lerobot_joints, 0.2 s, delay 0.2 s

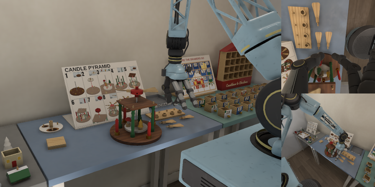R joints -10 36 -34 109 29 44 144, 661 -173 141, 0 0 -100, -100 7 0, 22, tips 0 -24 175, 30 125 157, 0 21 178, -30 124 157. Torso joints 454. Camera -199 604 534, 78 -54 -30, -56 -83 3
{"j1.pos": -10.3, "j2.pos": 36.3, "j3.pos": -34.3, "j4.pos": 108.6, "j5.pos": 28.5, "j6.pos": 44.0, "j7.pos": 144.4, "grip.pos": 14, "thumb_x.pos": 0.0, "thumb_y.pos": -23.5, "thumb_z.pos": 175.3, "index_x.pos": 30.3, "index_y.pos": 124.5, "index_z.pos": 156.9, "middle_x.pos": 0.0, "middle_y.pos": 21.3, "middle_z.pos": 177.7, "ring_x.pos": -30.3, "ring_y.pos": 124.3, "ring_z.pos": 157.1, "t1.pos": 453.7}

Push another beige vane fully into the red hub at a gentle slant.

{"j1.pos": -7.0, "j2.pos": 42.6, "j3.pos": -29.6, "j4.pos": 109.7, "j5.pos": 33.9, "j6.pos": 36.4, "j7.pos": 140.2, "grip.pos": 14, "thumb_x.pos": 0.0, "thumb_y.pos": -23.5, "thumb_z.pos": 175.4, "index_x.pos": 30.3, "index_y.pos": 124.7, "index_z.pos": 156.7, "middle_x.pos": 0.0, "middle_y.pos": 21.6, "middle_z.pos": 177.7, "ring_x.pos": -30.3, "ring_y.pos": 123.9, "ring_z.pos": 157.7, "t1.pos": 453.8}
